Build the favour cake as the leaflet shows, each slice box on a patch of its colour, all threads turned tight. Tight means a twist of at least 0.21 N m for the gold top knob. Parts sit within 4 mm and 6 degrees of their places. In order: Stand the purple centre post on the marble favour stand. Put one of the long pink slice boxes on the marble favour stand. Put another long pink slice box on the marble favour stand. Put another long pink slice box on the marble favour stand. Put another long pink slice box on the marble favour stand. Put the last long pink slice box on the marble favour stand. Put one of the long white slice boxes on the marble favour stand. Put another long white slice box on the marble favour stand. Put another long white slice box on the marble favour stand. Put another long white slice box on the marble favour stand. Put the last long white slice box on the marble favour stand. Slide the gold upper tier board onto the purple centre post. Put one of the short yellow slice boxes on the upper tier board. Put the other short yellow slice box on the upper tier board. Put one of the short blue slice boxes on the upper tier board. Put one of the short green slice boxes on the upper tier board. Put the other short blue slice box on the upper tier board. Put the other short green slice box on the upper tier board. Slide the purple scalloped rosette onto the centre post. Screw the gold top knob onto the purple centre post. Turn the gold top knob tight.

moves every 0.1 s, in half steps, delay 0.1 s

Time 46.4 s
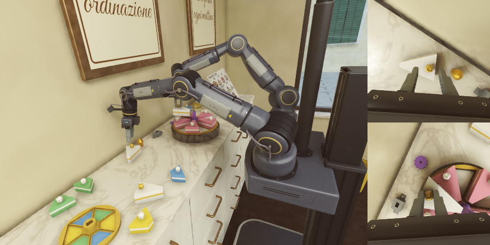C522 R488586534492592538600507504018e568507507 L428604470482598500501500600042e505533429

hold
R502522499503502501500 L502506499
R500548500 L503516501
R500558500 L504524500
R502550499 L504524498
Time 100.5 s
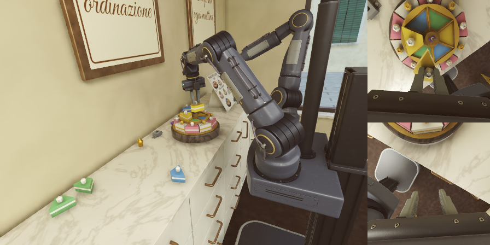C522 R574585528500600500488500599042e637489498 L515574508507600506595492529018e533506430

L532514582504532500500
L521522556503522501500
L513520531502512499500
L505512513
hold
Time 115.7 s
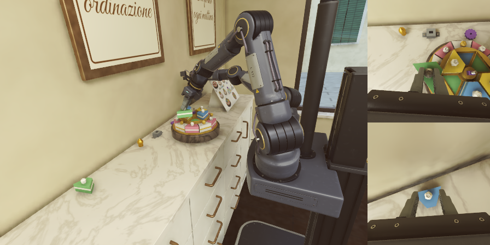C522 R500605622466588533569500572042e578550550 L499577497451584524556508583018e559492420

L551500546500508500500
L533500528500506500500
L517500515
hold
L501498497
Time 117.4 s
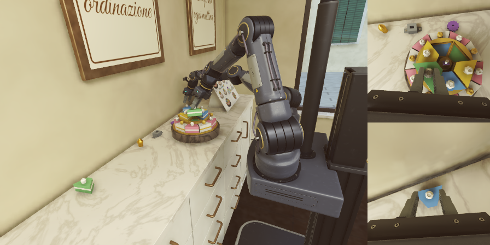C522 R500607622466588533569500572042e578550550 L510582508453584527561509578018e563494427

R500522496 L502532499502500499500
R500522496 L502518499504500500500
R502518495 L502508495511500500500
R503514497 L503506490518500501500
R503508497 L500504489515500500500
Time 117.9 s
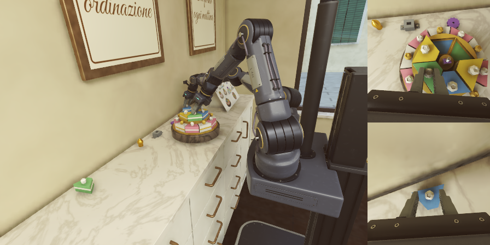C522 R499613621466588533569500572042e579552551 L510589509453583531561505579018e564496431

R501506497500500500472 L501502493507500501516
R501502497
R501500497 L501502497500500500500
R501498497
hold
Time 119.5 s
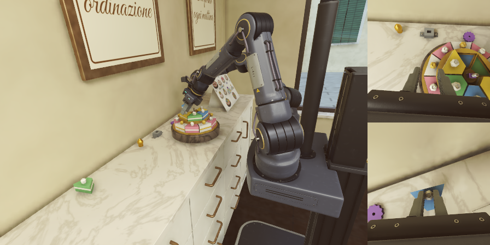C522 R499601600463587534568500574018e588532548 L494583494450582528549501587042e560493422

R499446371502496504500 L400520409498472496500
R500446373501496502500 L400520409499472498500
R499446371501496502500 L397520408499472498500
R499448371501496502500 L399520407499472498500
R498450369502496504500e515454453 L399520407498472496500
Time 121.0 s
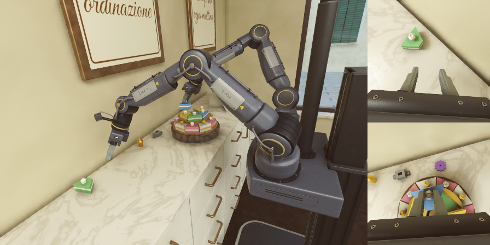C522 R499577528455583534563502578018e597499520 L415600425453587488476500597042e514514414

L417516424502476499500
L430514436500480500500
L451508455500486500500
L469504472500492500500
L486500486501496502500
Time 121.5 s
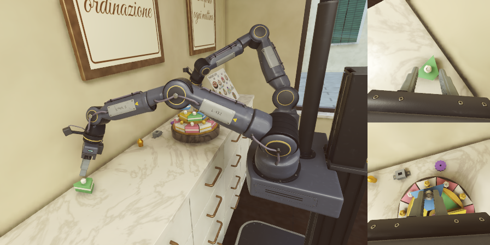C522 R499577528455583534563502578018e597499520 L396604408457588481460500591042e498534408

L496498495
hold
hold
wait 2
R503500501 L505496502
hold
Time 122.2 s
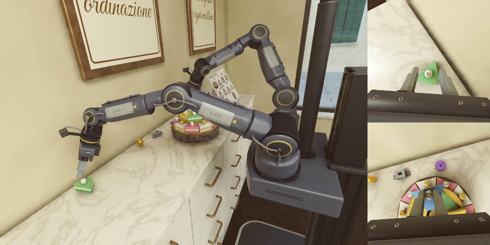C522 R499577528455583534563502578018e597499520 L395605407457588481459500591042e497538407

R503500503 L503496503
R503498501
hold
hold
R502520499 L504508498
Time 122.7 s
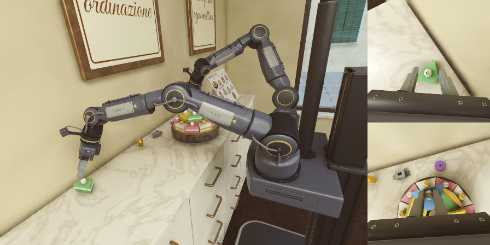C522 R499577528455583534563502578018e597499520 L395604408457588481459500591042e497537408

R502540499499498503500 L504516498
R502552499 L502524499
R502546499 L503524501
R504534498 L504526500500502500500
R506518498498500496500 L504522498
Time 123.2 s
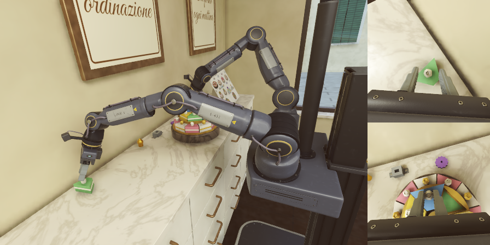C522 R498587528454582533562503579018e594501521 L395609408457588481459500591042e496539408

R503508501495500489500 L504520498
R497506503491500484500 L503514501500500500500
R496506502493500488500 L503510501
R500502500496500495516 L502504499500500500472
R503502501499500498500 L504502498
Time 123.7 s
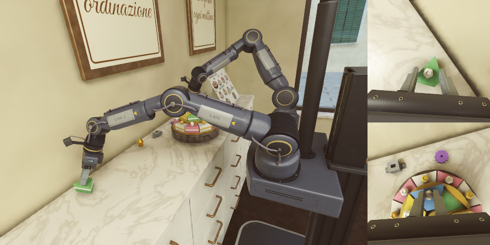C522 R498590528462588530562501578018e590504523 L395614408457588481459500591042e496541408

hold
L503500501
R502498499
hold
hold
hold
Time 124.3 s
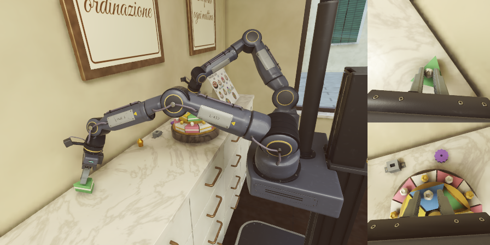C522 R498590528462588529562500578034e590504523 L395615408457588481459500591018e495541408

hold
R510478503 L511482511500506500500
R522462506497496497500 L524466527500516500500
R558458520492490490500 L548454554498534501500
R595468537489484483540 L570456581498550501500
R623484547487480479540 L584456600498558501500
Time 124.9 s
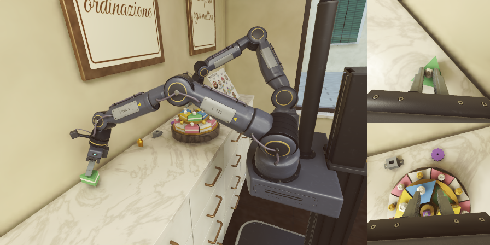C522 R505584531465590525558500581034e597502524 L401608415454588488475501597018e500532409

R635496550486478476540e594488507 L589458606498564501500
R635504550486476476540 L589462606498564501500
R633508549486476476540 L587464602498564501500
R635510549487476473530 L590462604500566500500
R633508549489478472500 L593460605501566502500
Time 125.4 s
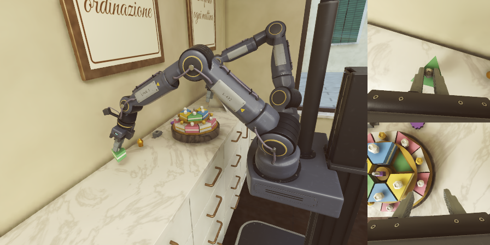C522 R539583544481598508541501591068e620497523 L424598443453587513532503595018e513512406

R620508546492480475500 L593462605501564502500
R603506540493484479500 L593462606501566502500
R571506525496488484500 L592462603500564500500
R545502516498492490500 L594462602501564502500
R525500507 L594462602501564502500
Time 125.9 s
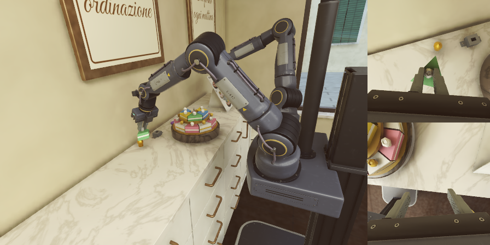C522 R564585554498600500527501596076e628495518 L448589470466587537579504562018e519505399

L596462601501566502500
L595462599501566502500
L594462598503564501500e480522519
L597462599503564501500e476526531
L596464597503564501500
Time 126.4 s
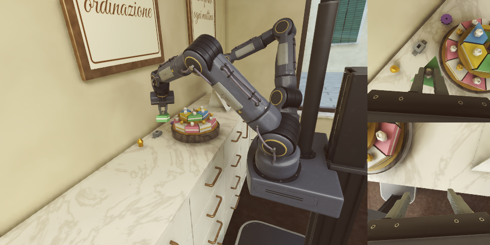C522 R566585555499600500526500597076e628495518 L472579497491586550600506508018e517507401

L599464598503566501500
L598470596503566501500
L600480597503566501500
L600490595504564500500
L585506582504556500500
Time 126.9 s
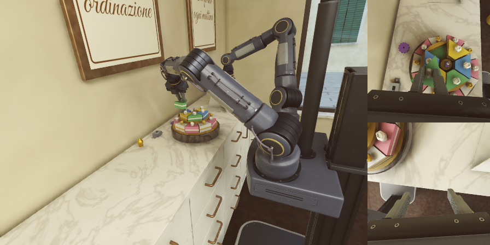C522 R566585555499600500526500597076e628495518 L498572522520585548587507451018e513516418

L570516566502548499500
L548524543502532499500
L529522523503518501500
L512514508503508501500
hold
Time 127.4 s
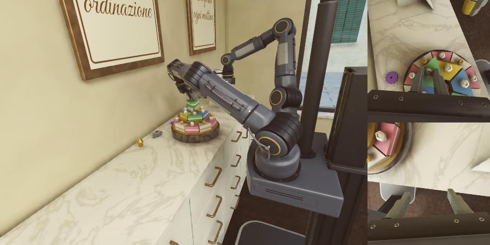C522 R566585555499600500526500597076e628495518 L511577536535584541567509426018e515528436

hold
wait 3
R500498496 L500498496
L500498494
hold
R500498496
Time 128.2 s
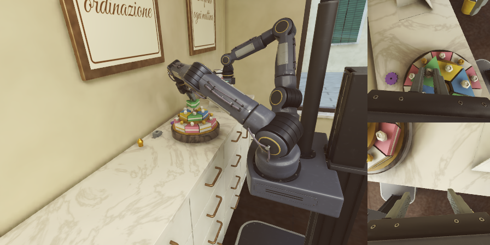C522 R566585555499600500526500597076e628495518 L511577536535584541567509426018e515529437

hold
hold
L500518496
L500538494
L500550494
L500546496
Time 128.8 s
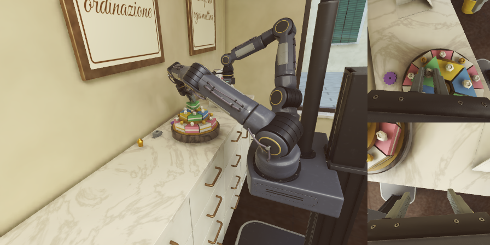C522 R566585554499600500526500597076e628495518 L511581535535584541567508426018e514530436

L502532495
L501518493497500499500
R501498497 L501510497489500500500
L500506504483500501500
L502504506485500500500
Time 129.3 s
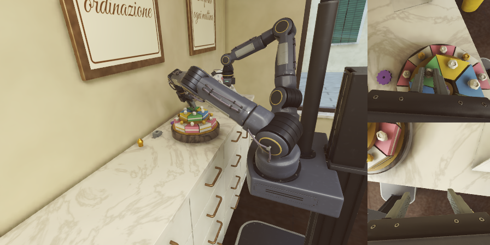C522 R566585554499600500526500597076e628495518 L511589535535585538567506426018e513532437

L503502501491500499516
hold
hold
L501500497
hold
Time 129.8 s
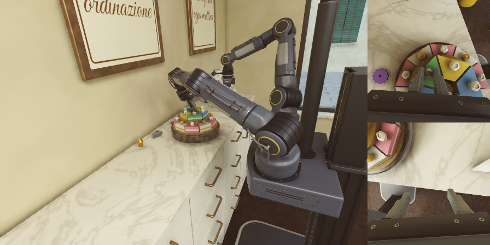C522 R566585554499600500526500597076e628495518 L511590536535588532567500425019e516535443

hold
hold
hold
R482500499 L495480493501496502500
R460504501 L485462489501490502500
R424508505501500502500 L455458475499468503500
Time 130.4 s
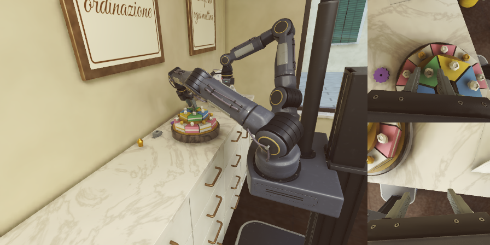C522 R564586555499600500526500597076e628495519 L510588536534588533568501427034e516535443

R397512508502500506500 L422468458494446502522
R377514507502500506500e428548566 L399484444493430503500
R369514508502500506500e414556564 L387502436493422503500
R366514510502500506500 L385524435493420503500
R370514510503500507500 L387540436493422503500
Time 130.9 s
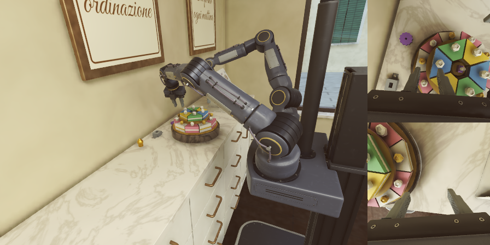C522 R535589558496600501526500597076e611506534 L487584524512591541596500472036e514524430

R368516511503500507500 L388548433490420502500
R373516511503500507500 L393548434491422499500
R373524511503498507500 L393550434491424499500
R375536510503500507500 L389552431492422497500
R391558508503500507500 L397550434492424497500
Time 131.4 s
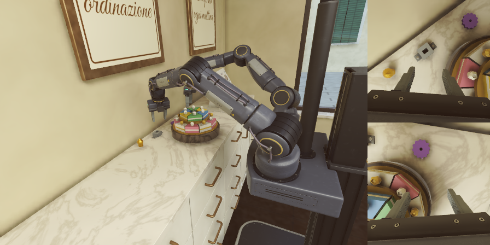C522 R501595561491600502525500597076e584522539 L458597507485594531591501541056e512523427

R404576509 L399548433494424496500
R426576509 L416540444494436496500
R438566506504500505500 L431532453497446497500
R456548503 L451524466497462497500
R473528502 L469514476497476499500
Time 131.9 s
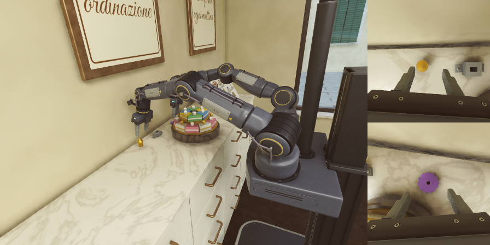C522 R479613563488599503525500597076e562544535 L435608493475596515553500585056e508535432

R487512501 L487506488500488500500
hold
L503498497500500500500
hold
hold
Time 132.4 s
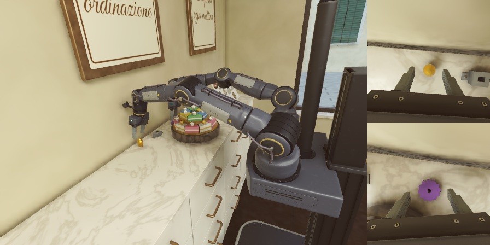C522 R477616563487599504525499597076e557549532 L432609491475596512547501588056e506540433

hold
hold
R504498498 L504498498
hold
hold
R504498498
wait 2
R506510498499500503500
R506524498
R506532498
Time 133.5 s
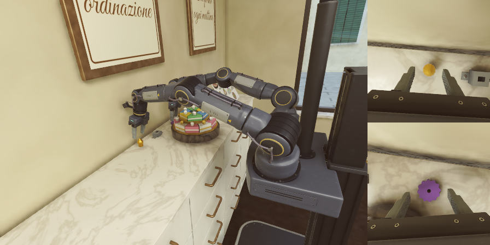C522 R477617563486599504525500597076e558549533 L432609491475596512547501588056e506540433

R503530497
R503524497
R503518497500500500472
R503510497
R504504498
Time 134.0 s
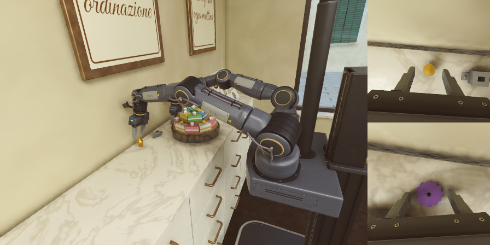C522 R477624563486599503525500597076e558551534 L432609491475596512547501588056e506540433

hold
hold
hold
hold
R504478494e505498502
R509452490500502500500
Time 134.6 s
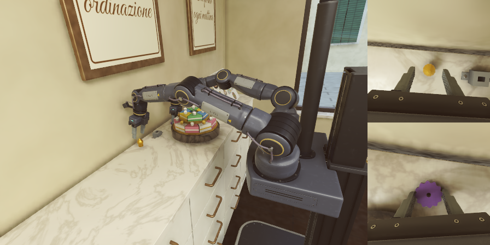C522 R477624563486599503525500597055e558552534 L432609491475596512547501588056e506540433

R521416476500504500500
R532394461500506500500
R540380449500508500500
R547382440500508500500
R557388427497510499500
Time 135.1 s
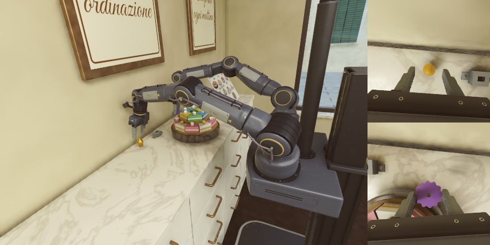C522 R484600555486599505530500595055e567535535 L432609491475596512547501588056e506540433

R565406417497512499500
R574434407499516498500e571422479 L502498499
R583458397500518500500
R579484403499516498500
R567494416497512499500
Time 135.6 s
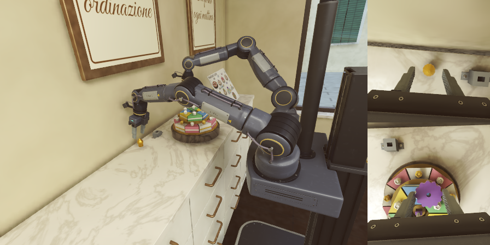C522 R502582533486599507542500591055e585511529 L432609492475596512547501588056e506541434

R547502440497510499500
R530504462
R515504479
R507500491500500500500
hold
